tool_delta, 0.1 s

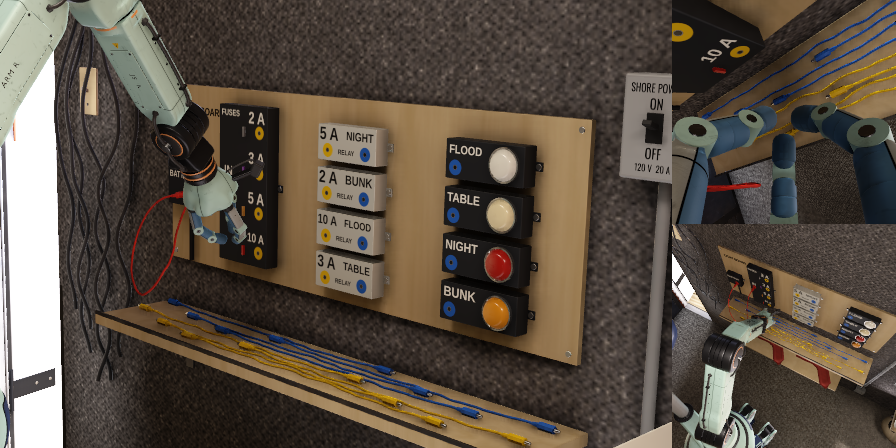R -179 364 1917, 27 78 57, -20 62 -75, 14, tips 0 -15 146, 13 7 146, -13 7 146. Base. Camera 583, 0 18 98, 100 -2 0

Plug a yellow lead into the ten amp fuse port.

R524533524502484487501t500500500i500500500m500501500 B500500500
